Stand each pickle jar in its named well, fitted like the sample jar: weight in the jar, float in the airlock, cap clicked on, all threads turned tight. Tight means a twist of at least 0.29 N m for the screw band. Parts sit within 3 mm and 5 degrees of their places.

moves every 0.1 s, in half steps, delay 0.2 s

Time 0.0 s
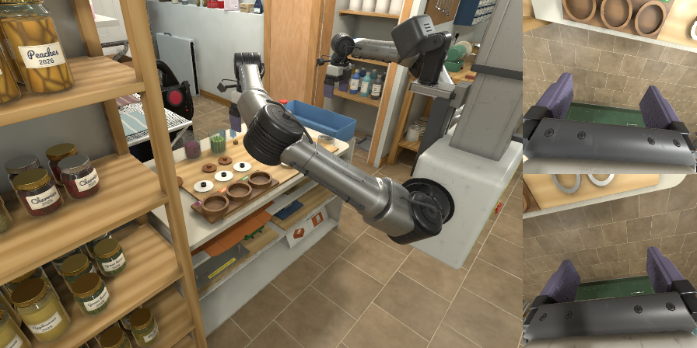C534 R574605552500600500571500571094e654572549 L490605478500600500570500571094e506574399

hold
L502500481
L507502455
L511512426
L512526410
L513536403e489526399
L515542402e496528398
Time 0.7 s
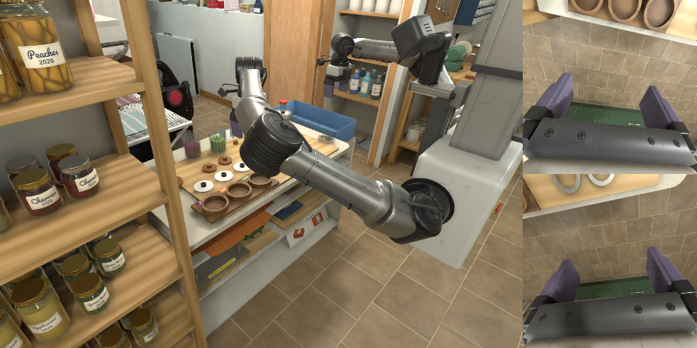C534 R574605552500600500571500571094e654572549 L492607465500600500570500571094e503576385

L515542402
L515542402
L514542400
L514542400
L515540402
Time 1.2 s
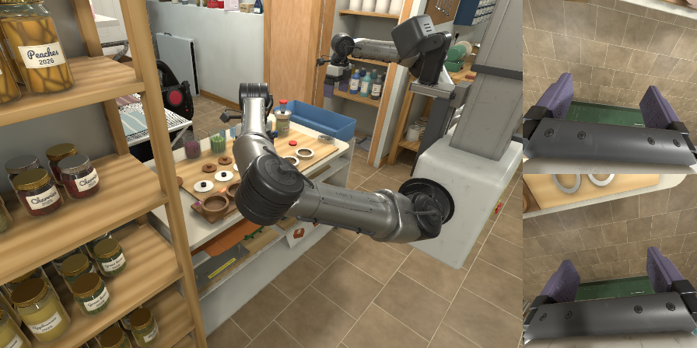C534 R574605552500600500571500571094e654572549 L496618439500600500571500571094e503587359

L515540402
L515542402
L513542403
L513542403
L515542402
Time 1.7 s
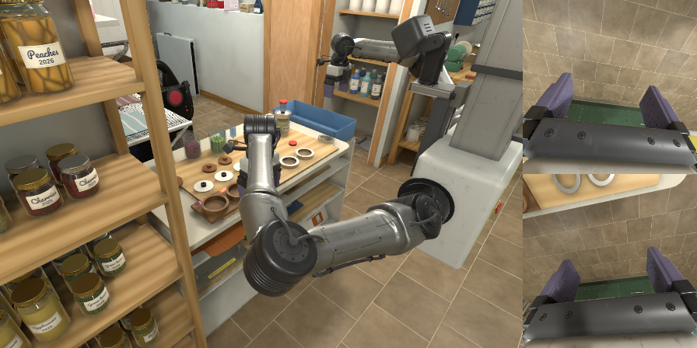C534 R574605552500600500571500571094e654572549 L499629414500600500571500571094e509605336

L512536414
L508526434
L503516461
hold
L501502497
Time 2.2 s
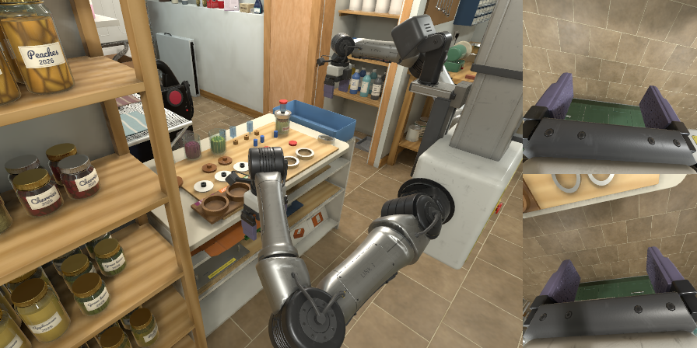C534 R574605552500600500571500571094e654572549 L502637395500600500571500571094e519623322

hold
hold
B502500503
B506500512
B513500524
B520500537
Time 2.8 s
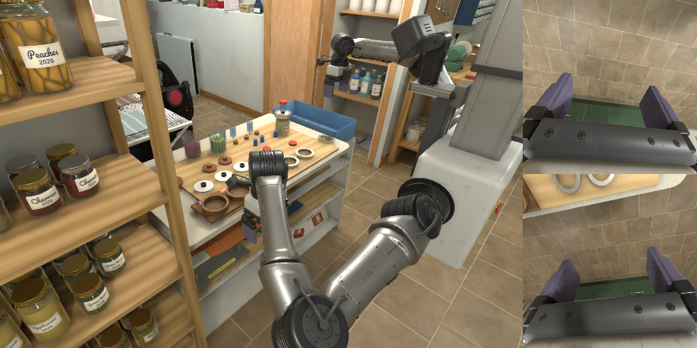C534 R573605552500600500570500571094e652572550 L502637394500600500570500571094e519623321

B527499548
B533497558
B537496567
B541494574
B544491579
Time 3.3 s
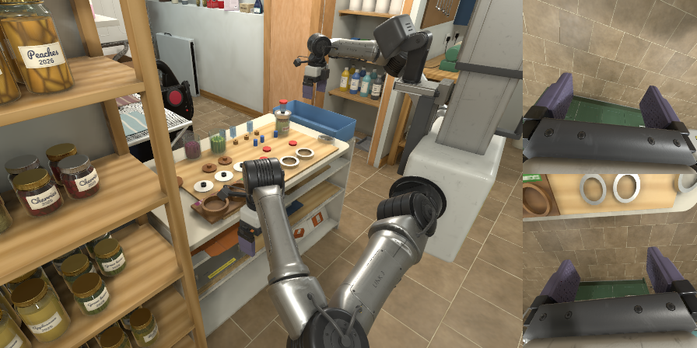C534 R544605550500600500558500582094e619572561 L500637382500600500558500582094e529623312

B545488581
B545486582
B543484580
B540482577
B536481572
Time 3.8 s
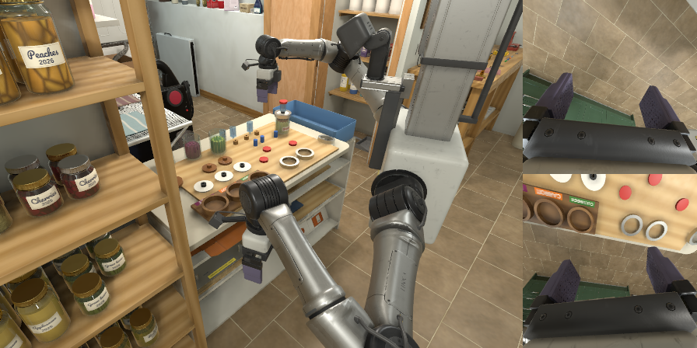C534 R497605538500600500532500595094e565572571 L502637365500600500532500595094e551623307

B531481565
B526482556
B521485546
B515488535
B509492523
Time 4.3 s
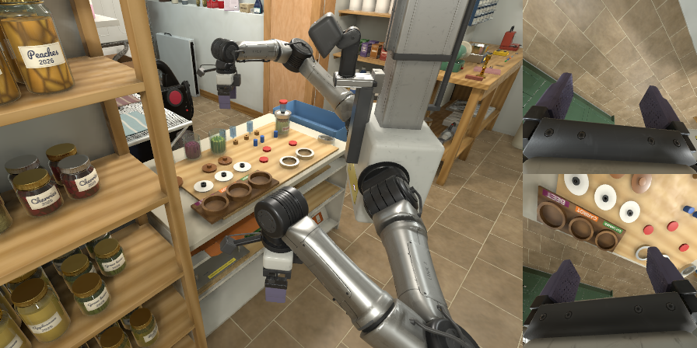C534 R465605523500600500509500600094e526572572 L510637356500600500509500600094e571623311

B504497511
hold
hold
hold
hold
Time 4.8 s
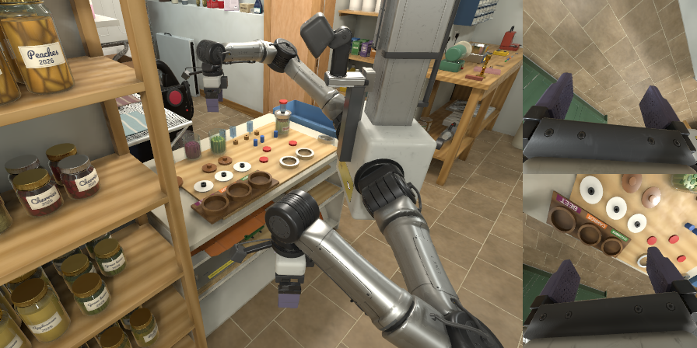C534 R458605518500600500504500600094e520572571 L513637354500600500504500600094e575623312

hold
hold
hold
R495510527500504500500
R490524553500508500500
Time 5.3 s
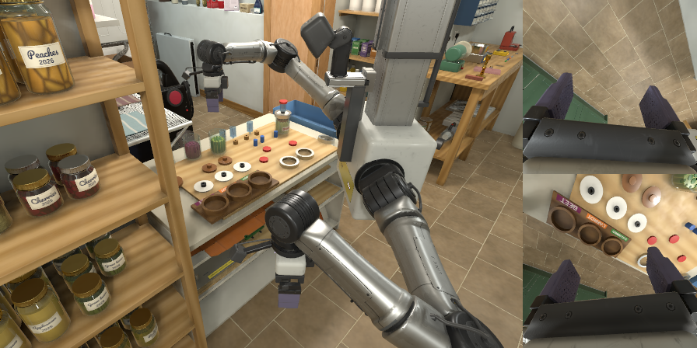C534 R459605518500600500504500600094e520572571 L513637354500600500504500600094e575623312

R487544575500512500500
R487560579500512500500
R486570582500512500500e518536547
R484570583500514500500
R485568585500514500500
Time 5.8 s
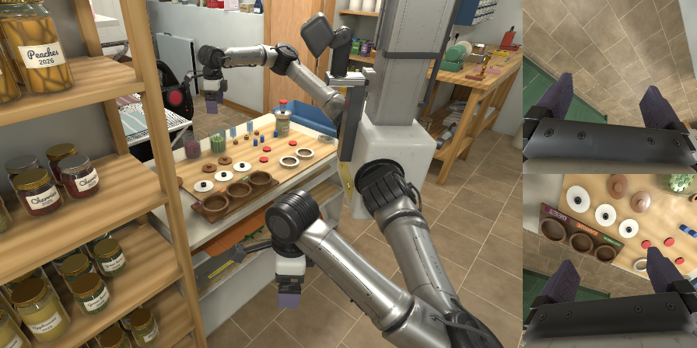C534 R456615534500600500512500599094e523580581 L513637354500600500504500600094e575623312

R485572585500514500500
R487570584501512502500
R487570584501512502500
R484570583500514500500e511532523
R484570583500514500500
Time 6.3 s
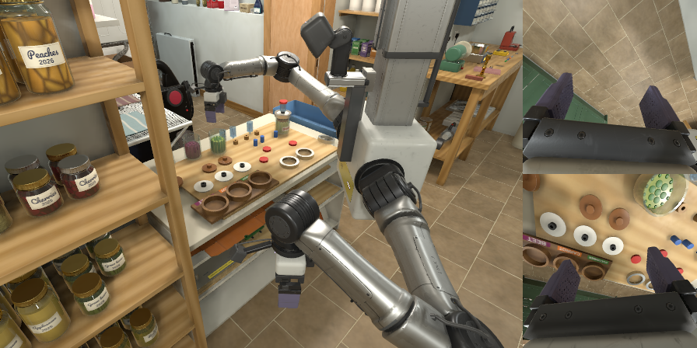C534 R452633556500600500523500597094e527591591 L513637354500600500504500600094e575623312

R484570583500514500500
R487568579500512500500
R490556567501510502500
R491538546501508502500
R496520524
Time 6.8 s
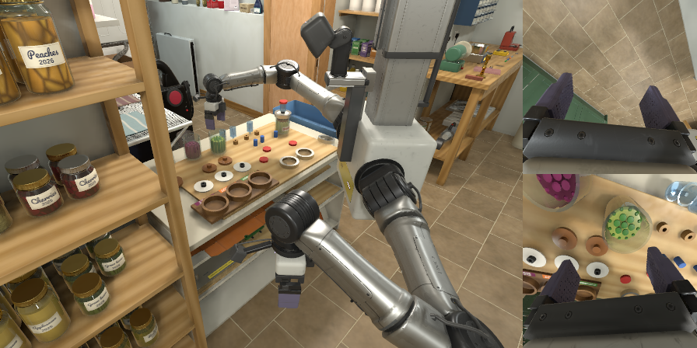C534 R449651577500600499535500594094e528600595 L513637354500600500504500600094e575623312

hold
hold
hold
R500522500
R500546500
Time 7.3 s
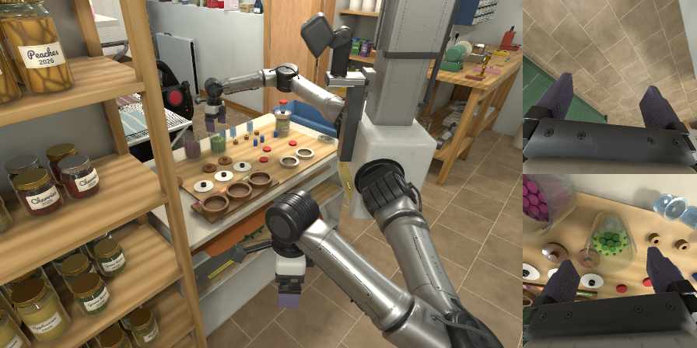C534 R448655581500600500537500593094e528601596 L513637354500600500504500600094e575623312

R503558501
R500552500e493516499
R500544500e492510497
R499534498
R500520500
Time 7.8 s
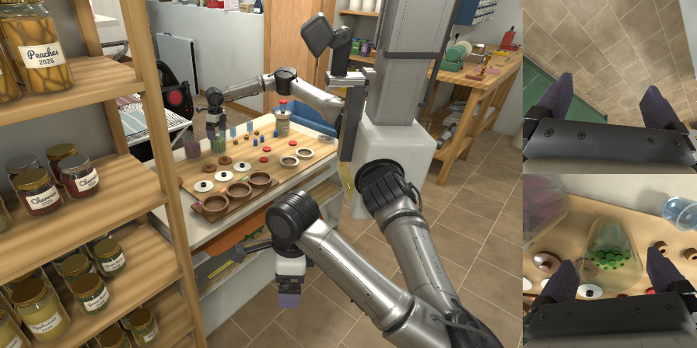C534 R448667581500600500537500593094e527605596 L513637354500600500504500600094e575623312

hold
hold
R500498500502500499472
hold
R500500500500500500500
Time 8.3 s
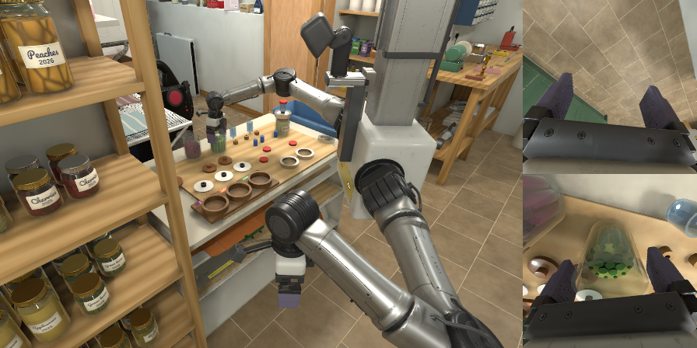C534 R448669581500600500537500593094e527606596 L513637354500600500504500600094e575623312

hold
hold
hold
hold
hold
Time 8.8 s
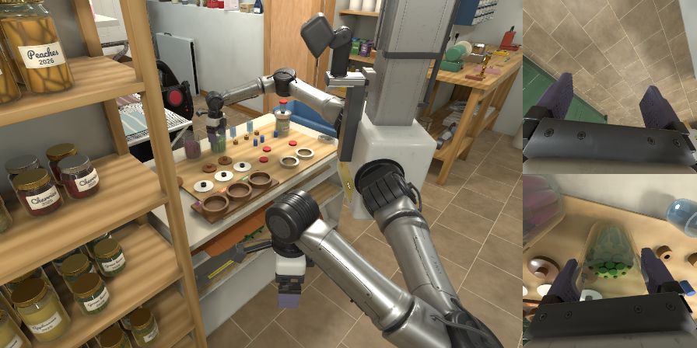C534 R448669581500600500537500593080e527606595 L513637354500600500504500600094e575623312

R506468490
R517438476
R533430453
R548446433
R558466417
R562482413e523484511
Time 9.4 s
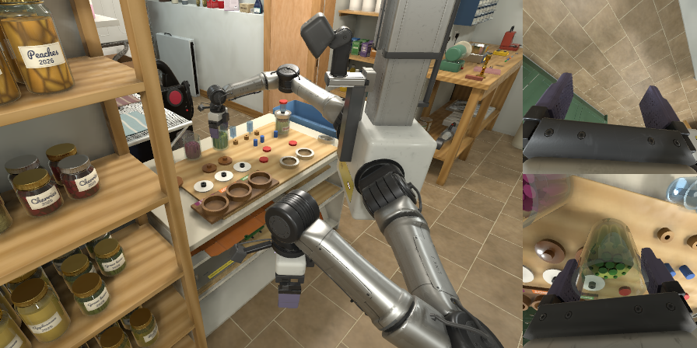C534 R454659573500600500537500593080e531601598 L513637355500600500504500600094e575623312

R563490414e516484506
R563490414e510484502
R562490413e504484498
R562492411e497484493
R562492413e493484490
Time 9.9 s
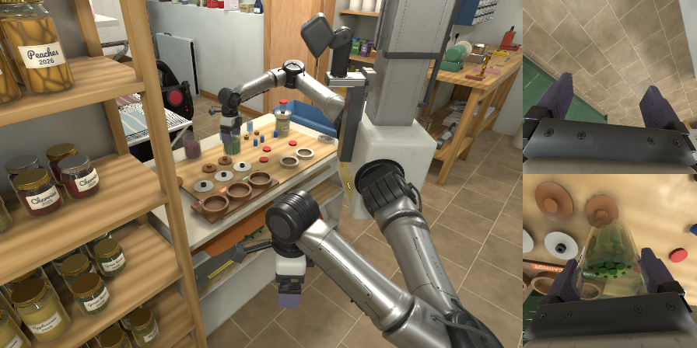C534 R471656551500600500537500593080e535598599 L513637354500600500504500600094e575623312

R562492413e486482485
R562494413e478480477
R564494412e474478473
R564496412e469478468
R561496415e466474461
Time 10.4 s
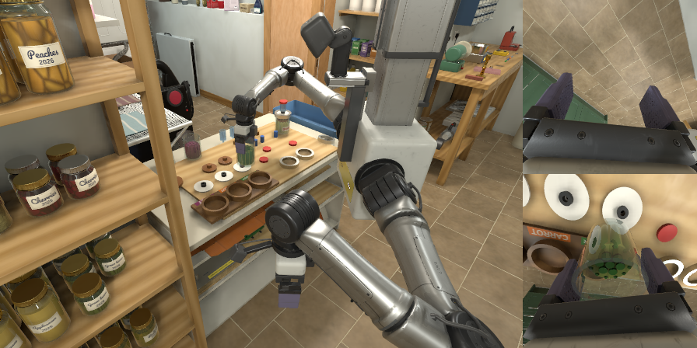C534 R487656528500600501537500593080e531593595 L513637354500600500504500600094e575623312

R551502427e466478461
R539506446e471486467
R521504470e482494482
Re494498492
hold
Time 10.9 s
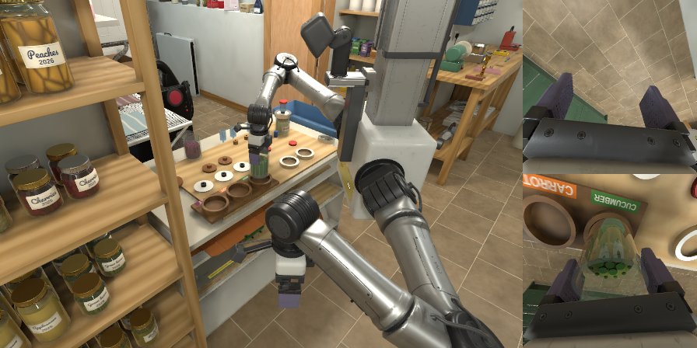C534 R499657512500600500537500593080e523589587 L513637354500600500504500600094e575623312

hold
hold
R500498500
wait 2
R498510501
R498522501
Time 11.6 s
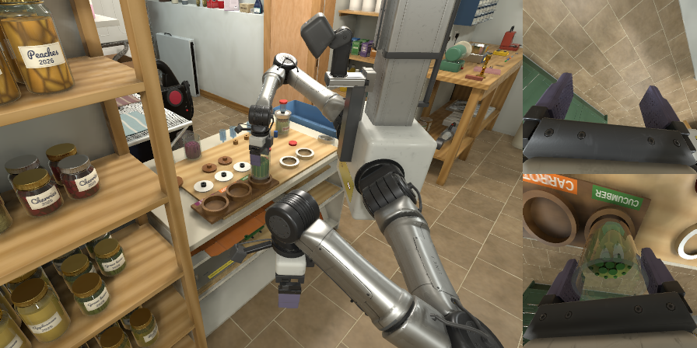C534 R499657512500600500537500593080e523589587 L513637354500600500504500600094e575623312

R500518500
hold
hold
hold
R500510500
R500524500
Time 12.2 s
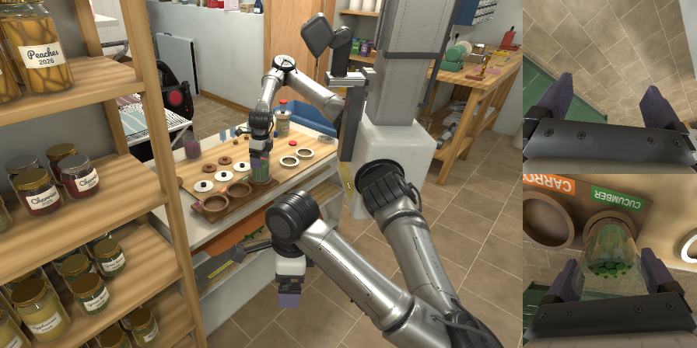C534 R499660512500600500537500593080e522591587 L513637354500600500504500600094e575623312

R500530500
R500524500e492510497
R498512501e496502495
Re499498498
hold
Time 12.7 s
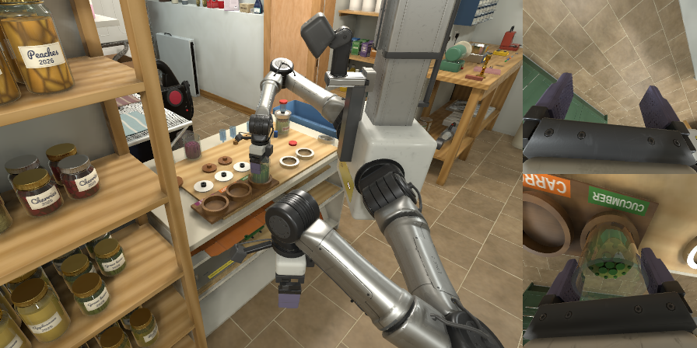C534 R499666512500600500537500593080e520594586 L513637354500600500504500600094e575623312

hold
R500496500
hold
hold
hold
R498500501500500500514
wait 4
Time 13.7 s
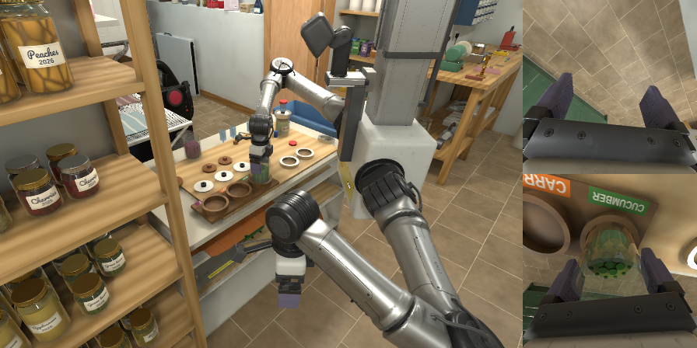C534 R499666512500600500537500593081e521594586 L513637354500600500504500600094e575623312

hold
R502488499
R502458499
R500434500
R498428501
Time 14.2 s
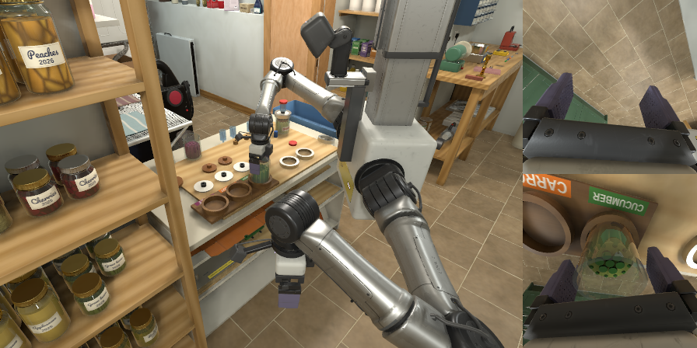C534 R499663512500600500537500593094e522592587 L513637354500600500504500600094e575623312

R500444500e518468500
R502470499e511480499
hold
R500500500
hold
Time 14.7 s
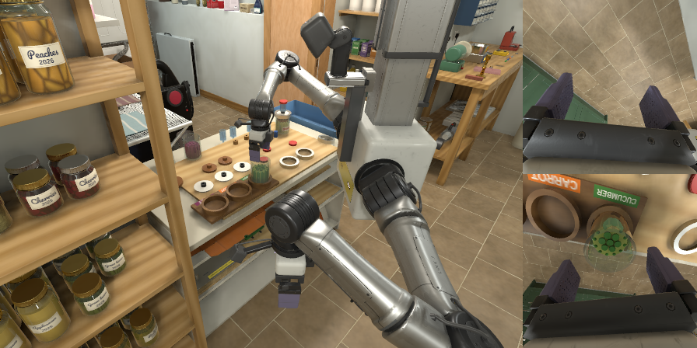C534 R499651512500600500537500593094e525587587 L513637354500600500504500600094e575623312

B501499503
B504496515
B509491533
B514486550
B517483560
B517482562
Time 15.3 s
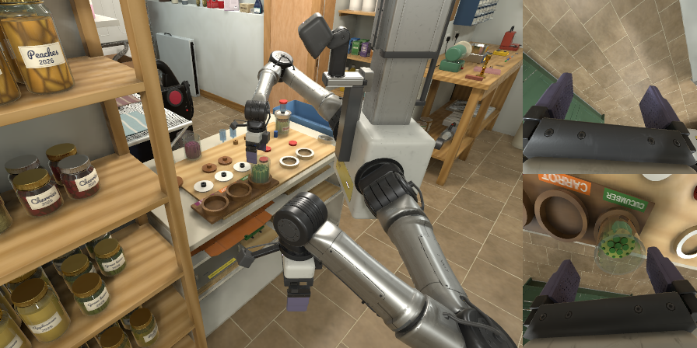C534 R492651508500600500530500596094e512587585 L519637352500600500496500600094e584623314

B514483555
B509487542
B505493523
hold
hold
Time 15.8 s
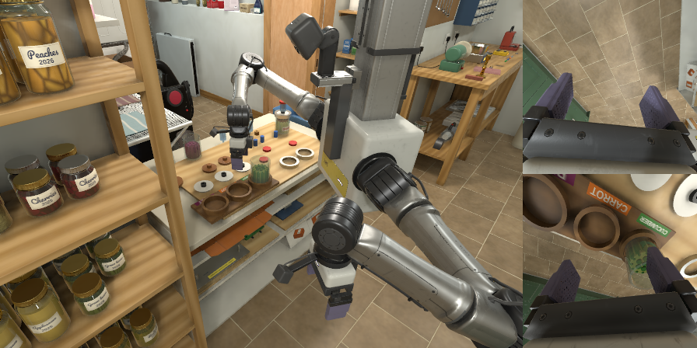C534 R479651498500600500513500599094e486587577 L533637349500600500478500598094e604623323

hold
hold
hold
R497498504
R480490523
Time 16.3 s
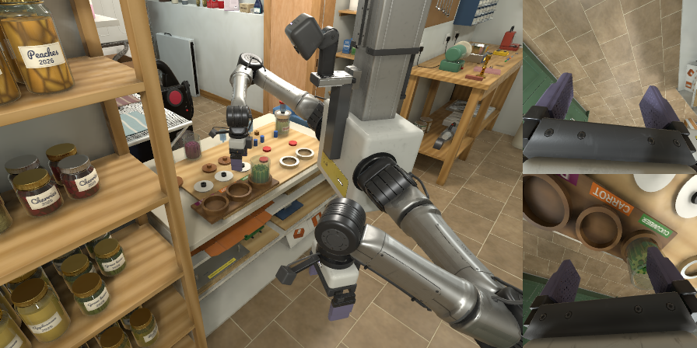C534 R480651497500600500513500599094e487587577 L533637348500600500479500598094e603623322

R461484548
R442490568500502500500
R433502578e534526557
R431508582500502500500
R429508583
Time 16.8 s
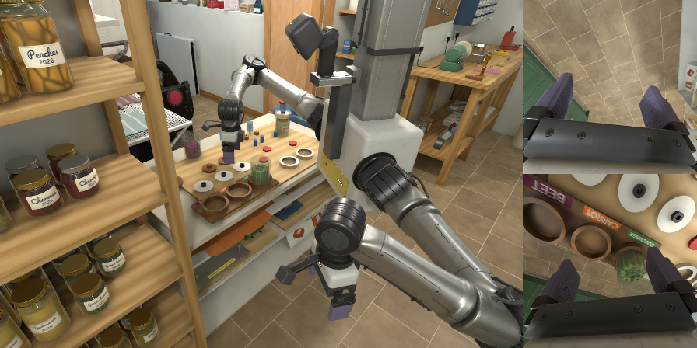C534 R469650510500600500514500599094e492591587 L533637348500600500479500598094e603623322

R428508585
R427508584503502501500
R429508583e517518523
R429508583501502502500e515512517
R429508583500502500500e511512513
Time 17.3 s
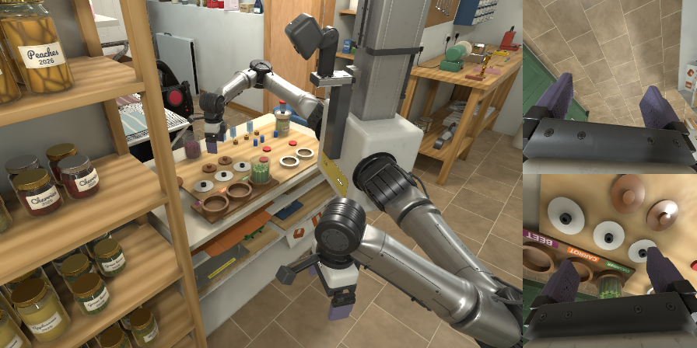C534 R450652532500600500515500599094e499598597 L533637348500600500479500598094e603623322

R427508584e503512505
R427508584501502502500e499512503
R429508583501502502500e495508498
R429508583
R430508580501502502500
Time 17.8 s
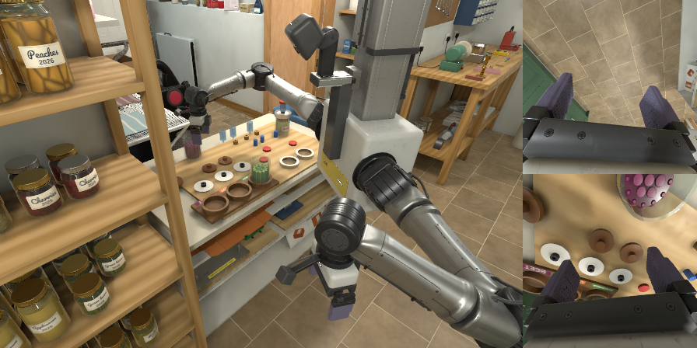C534 R432654553500600500517500599094e500601599 L533637348500600500479500598094e603623322

R442506565
R459504544
R477502522
R490502507
hold
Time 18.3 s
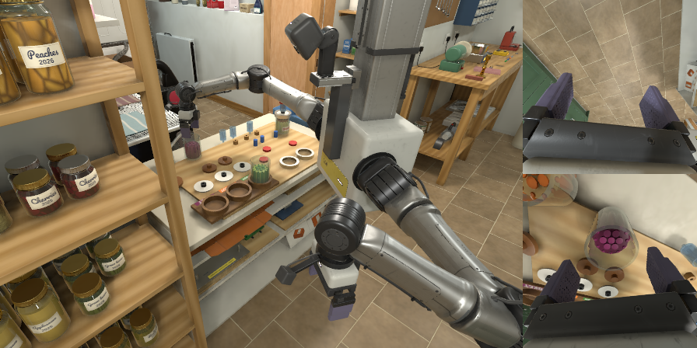C534 R420655568500600500517500598094e496603596 L533637348500600500479500598094e603623322

R499500498502502499500
hold
R500498500500500500500
R500500500
hold
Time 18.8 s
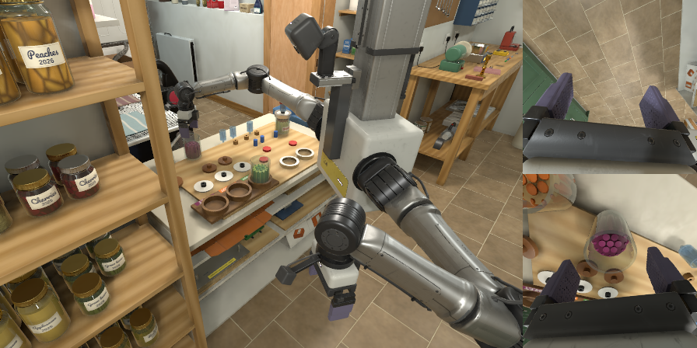C534 R419655568500600500518500598094e496603596 L533637348500600500479500598094e603623322

R499504498
R502522499
R503544501
R503554501
R500550500
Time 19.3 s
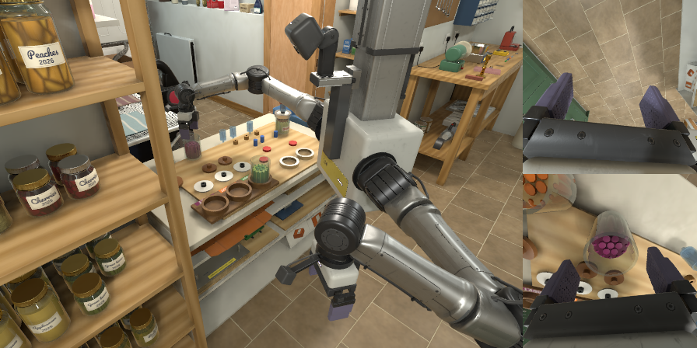C534 R420659568500600500518500598094e496605596 L533637348500600500479500598094e603623322

R500542500
R500534500e496504497
R500520500
hold
hold
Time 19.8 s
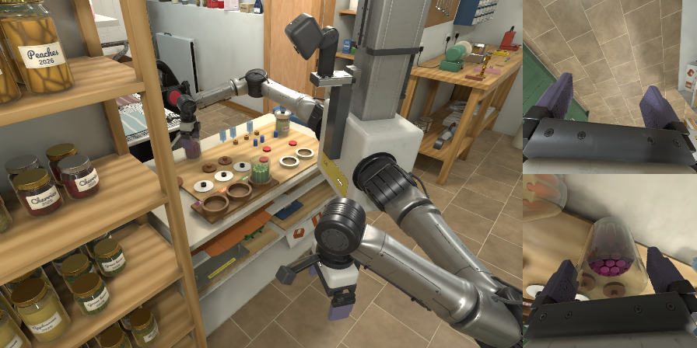C534 R420669568500600500518500598094e495607596 L533637348500600500479500598094e603623322

R500500500500500500472
hold
hold
hold
hold
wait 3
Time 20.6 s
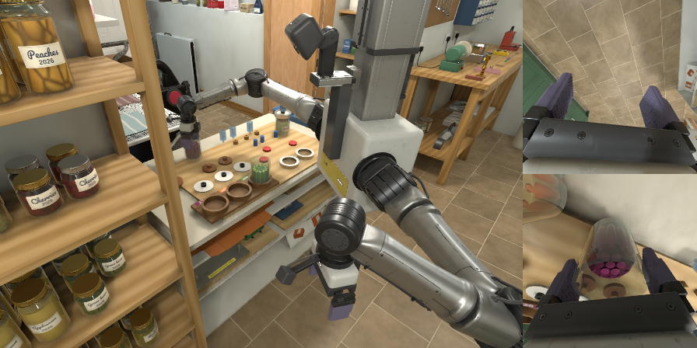C534 R420669568500600500518500598078e495607596 L533637348500600500479500598094e603623322

hold
hold
R505462491
R510426475
R518416445
R529434417
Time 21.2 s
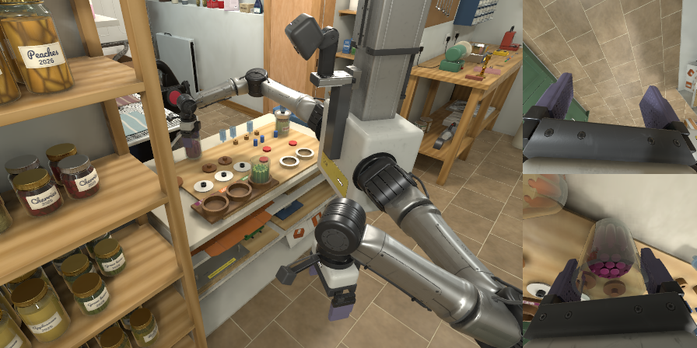C534 R421663566500600500518500598078e496605596 L533637348500600500479500598094e603623322

R539458397e493472486
R542474389e488472479
R542486389e483476475
R542488389e476482467
R543490391e473480462
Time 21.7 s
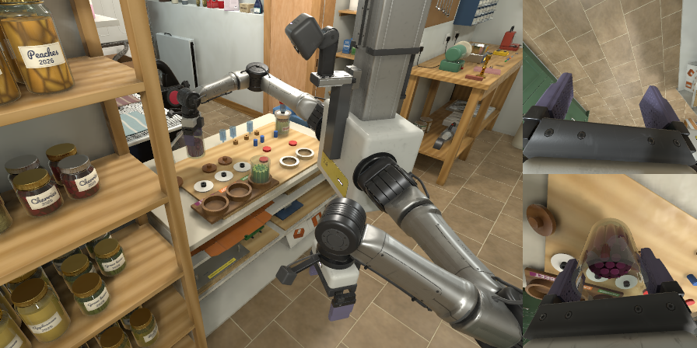C534 R430654541500600500518500598078e494599592 L533637348500600500479500598094e603623322

R542492389e470478455
R542492389e469474448
R542492389e466478443
R543492391e466478439
R542492389e466476430
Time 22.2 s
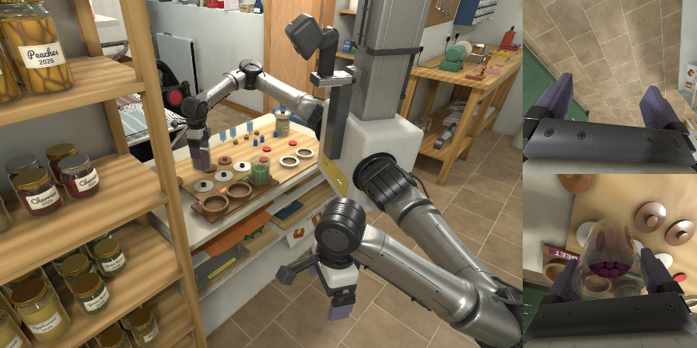C534 R442652513500600500518500598078e486593580 L533637348500600500479500598094e603623322

R543494391e468476424
R542494389e469480422
R543496391e470482414
R540500394e474484413
R531516416e478496426
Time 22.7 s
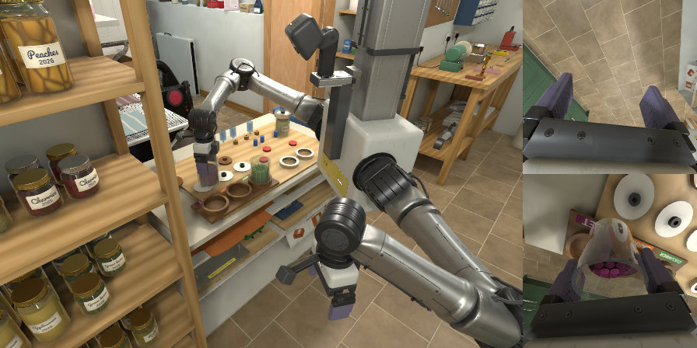C534 R453652484500600501518500598078e477588560 L533637348500600500479500598094e603623322

R521532446e482510449
R510528475e490510474
hold
hold
hold
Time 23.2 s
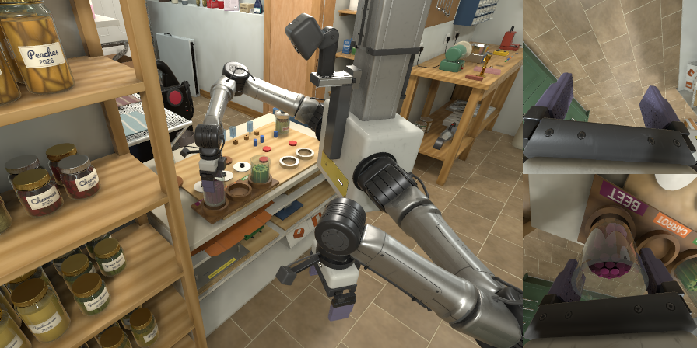C534 R458657471500600500518500598078e474589548 L533637348500600500479500598094e603623322

hold
hold
R498508501
R496520502
R498518501
hold
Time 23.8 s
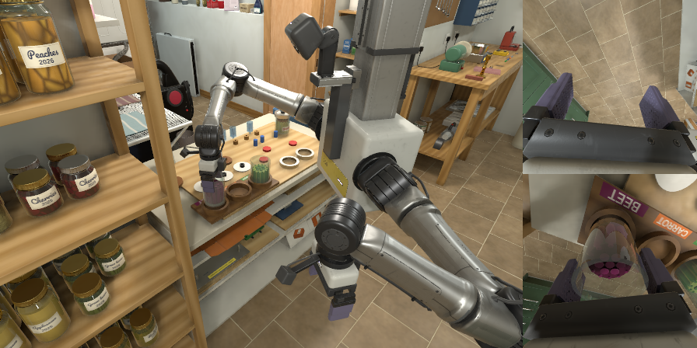C534 R458659472500600500518500598078e473590548 L533637348500600500479500598094e603623322

hold
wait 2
R500510500
R500522500
R500530500
R498524501
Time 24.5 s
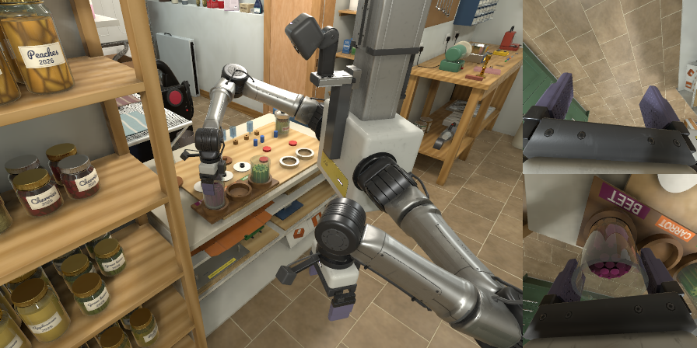C534 R458662471500600500518500598078e472592548 L533637348500600500479500598094e603623322

R498514501
hold
hold
R500496500
hold
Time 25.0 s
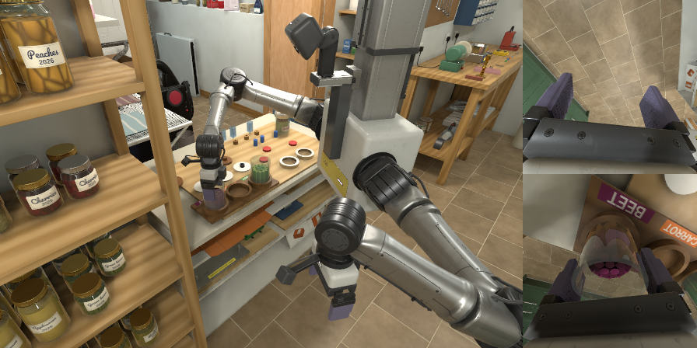C534 R458666472500600500518500598078e472594548 L533637348500600500479500598094e603623322

hold
hold
R497500499500500500515
hold
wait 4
R503486501
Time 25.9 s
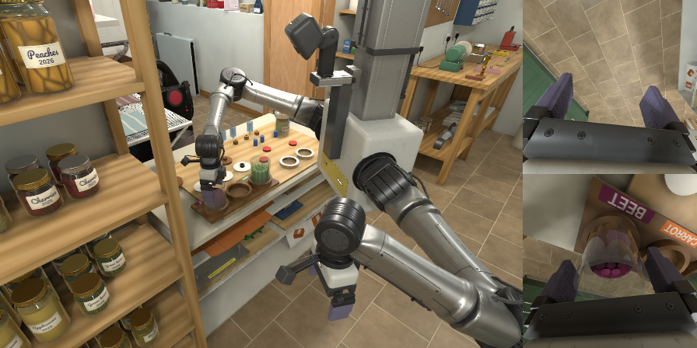C534 R457666471500600500518500598093e472594547 L533637348500600500479500598094e603623322

R503450501
R496416506
R483400519500502500500
R466412541498504501500e525464539
R447444565499506503500e524482555
